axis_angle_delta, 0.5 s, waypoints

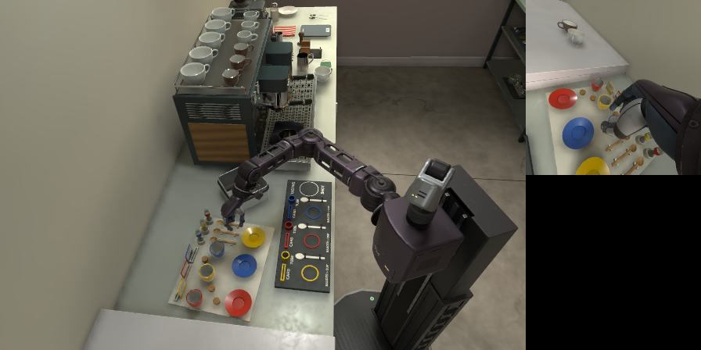R 521 -279 183, -4 30 -95, 98 18 2, 13, tips 13 21 104, 13 57 105, 5 37 62, -8 34 55, -18 33 50. Base. Camera 539 436 1208, -12 -66 -74, -96 27 -8

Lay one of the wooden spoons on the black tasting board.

position: 1.5 -9.6 -9.5; rotation: -0.46 -0.27 0.84 32.8; gripper: 1.9; thumb: 0.0 -0.3 0.0; index: -0.1 0.4 0.0; middle: 0.0 -0.1 0.0; ring: 0.0 0.0 0.0; little: 0.0 0.0 0.1
